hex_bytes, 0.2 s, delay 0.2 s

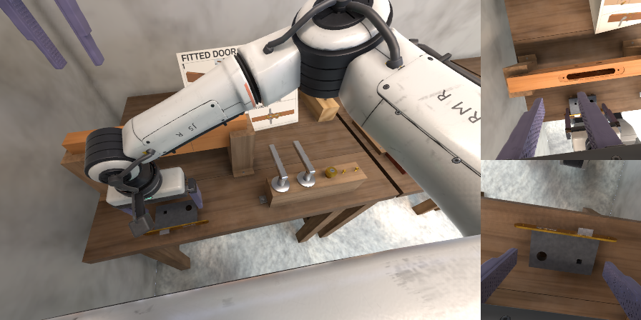R -176 451 182, -2 99 11, -98 0 -21, 128. L -279 142 325, 0 100 0, 98 0 21, 50. Base. Head -10 53. Camera 519, 0 80 60, 100 0 0

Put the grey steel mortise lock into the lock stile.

7F88058D38008008000008008008008008008009C0800800800800800
